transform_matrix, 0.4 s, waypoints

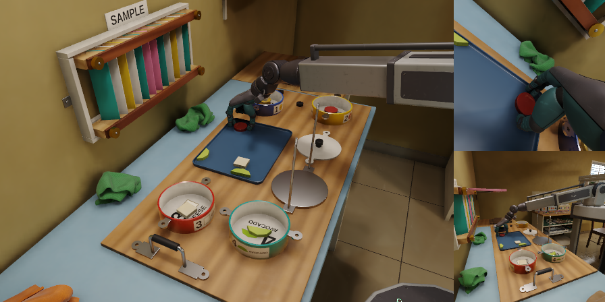R 676 -462 31, 0 0 -100, 91 -42 0, 50, tips 15 16 122, 24 83 123, 7 78 123, -9 31 78, -18 33 70. Base. Camera 629 539 640, 8 -81 -58, -100 -8 -2
matrix: 0.421 0.907 -0.001 0.676 0.907 -0.421 0.005 -0.462 0.004 -0.003 -1.000 0.031; gripper: 0.050; thumb: 0.015 0.016 0.122; index: 0.024 0.083 0.123; middle: 0.007 0.078 0.123; ring: -0.009 0.031 0.078; little: -0.018 0.033 0.070
base: 0.000 0.000 0.000

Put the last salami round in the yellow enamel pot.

matrix: 0.422 0.907 -0.003 0.676 0.907 -0.422 0.006 -0.462 0.004 -0.005 -1.000 0.030; gripper: 0.042; thumb: 0.015 0.018 0.122; index: 0.024 0.082 0.123; middle: 0.007 0.068 0.123
